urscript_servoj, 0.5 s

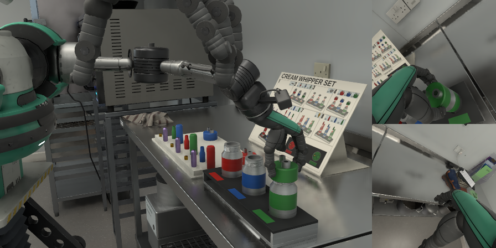R joints 121 95 -73 121 -91 101 -146, 338 -403 398, -1 0 -100, 98 -19 -1, 96, tips 15 -12 123, 21 106 124, 4 106 125, -13 107 122, -28 104 102. L joints 89 12 -90 75 50 -87 89, 589 4 143, 1 -1 -100, -91 -41 0, 50, tips 17 -14 124, 23 -79 125, 7 -80 125, -10 -43 56, -22 -42 51. Torso joints 345. Base. Camera 351 -692 426, 5 97 -25, 100 -6 -3
servoj([2.1052, 1.6660, -1.2724, 2.1137, -1.5797, 1.7565, -2.5502]) # right
rq_move(0) # right
set_thumb([0.015, -0.012, 0.123]) # right
set_index([0.021, 0.106, 0.124]) # right
set_middle([0.004, 0.106, 0.125]) # right
set_ring([-0.013, 0.107, 0.122]) # right
set_little([-0.028, 0.104, 0.102]) # right
servoj([1.5451, 0.2125, -1.5756, 1.3083, 0.8682, -1.5105, 1.5575]) # left
rq_move(122) # left
set_thumb([0.017, -0.014, 0.124]) # left
set_index([0.023, -0.079, 0.125]) # left
set_middle([0.007, -0.080, 0.125]) # left
set_ring([-0.010, -0.043, 0.056]) # left
set_little([-0.022, -0.042, 0.051]) # left
set_torso([0.345])
set_base([0.000, 0.000, 0.0000])

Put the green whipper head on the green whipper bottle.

servoj([2.1049, 1.6630, -1.2722, 2.1104, -1.5809, 1.7576, -2.5509]) # right
servoj([1.5138, 0.4647, -1.5429, 1.4057, 1.2502, -0.9365, 0.4138]) # left
rq_move(161) # left
set_thumb([0.016, -0.043, 0.117]) # left
set_index([0.021, -0.062, 0.122]) # left
set_middle([0.007, -0.066, 0.122]) # left
set_base([0.000, 0.000, 0.0001])
